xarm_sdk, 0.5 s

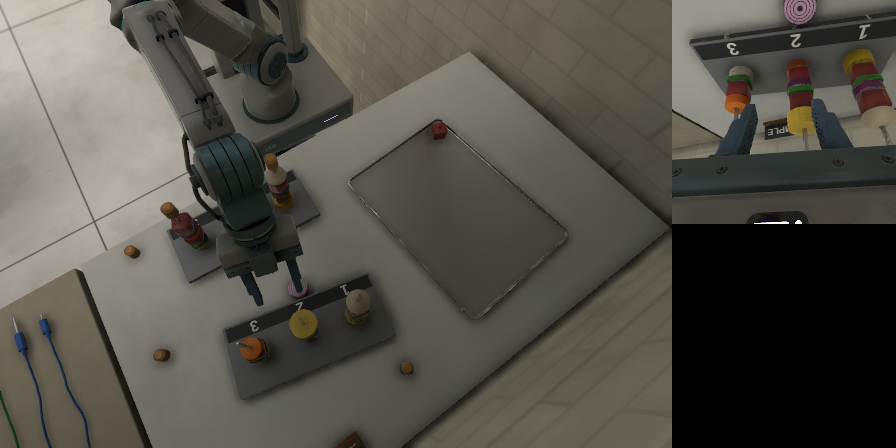R 637 -230 141, 49 -11 -87, 21 98 -1, 54. Base. Camera 804 -213 712, -35 20 -92, 51 86 -1
arm.set_servo_cartesian([637.1, -229.8, 141.2, -179.5, 30.0, 168.4])
arm.set_gripper_position(419)
base.move(0.0, 0.0, 0.0)

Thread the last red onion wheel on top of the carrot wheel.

arm.set_servo_cartesian([615.3, -198.5, 79.6, -179.7, 24.0, 168.0])
